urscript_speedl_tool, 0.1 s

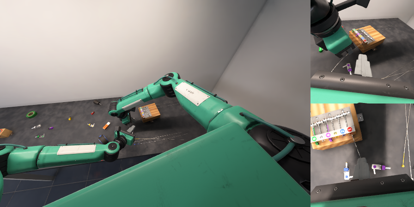R -162 706 385, 40 91 9, 29 -3 -96, 0. L -145 639 301, 31 47 83, 93 0 -36, 0. Base. Head -22 51. Camera 753, 0 78 62, 100 0 0

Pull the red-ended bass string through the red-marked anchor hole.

speedl(in_tool([0.000, 0.000, 0.000, 0.00, 0.00, 0.00]), a=5) # right
rq_move(255) # right
speedl(in_tool([0.000, 0.000, 0.000, 0.00, 0.00, 0.00]), a=5) # left
rq_move(255) # left
set_base([0.000, 0.000, 0.00])
set_head([0.00, 0.00])
